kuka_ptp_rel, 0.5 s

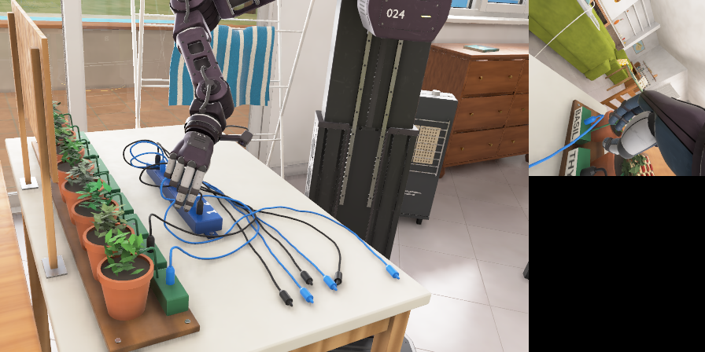R joints -1 68 -33 100 -9 -32 67, 454 -403 146, 29 -26 -92, 96 6 29, 19, tips 13 23 105, 20 55 105, 5 55 105, -9 34 55, -18 33 50. Torso joints 818. Base. Camera 1209 -298 536, -92 3 -40, -1 100 9

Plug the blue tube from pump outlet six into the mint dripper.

PTP_REL {A1 -11.45, A2 -14.71, A3 18.45, A4 4.59, A5 -26.70, A6 0.95, A7 15.32}
GRIP(18.9)
